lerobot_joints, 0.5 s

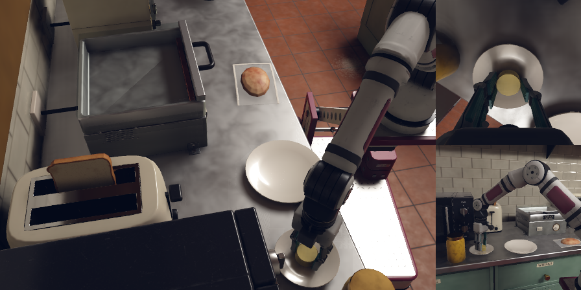R joints 41 41 5 83 -3 56 1, 679 -362 35, 1 1 -100, -59 -81 -1, 46. Torso joints 497. Camera 1100 -552 881, -65 0 -76, 0 100 -1
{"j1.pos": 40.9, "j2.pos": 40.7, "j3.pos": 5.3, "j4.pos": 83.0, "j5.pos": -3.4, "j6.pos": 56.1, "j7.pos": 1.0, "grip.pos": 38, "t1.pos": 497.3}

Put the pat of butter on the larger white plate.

{"j1.pos": 41.2, "j2.pos": 39.6, "j3.pos": 5.3, "j4.pos": 83.0, "j5.pos": -3.3, "j6.pos": 57.2, "j7.pos": 0.6, "grip.pos": 37, "t1.pos": 497.3}
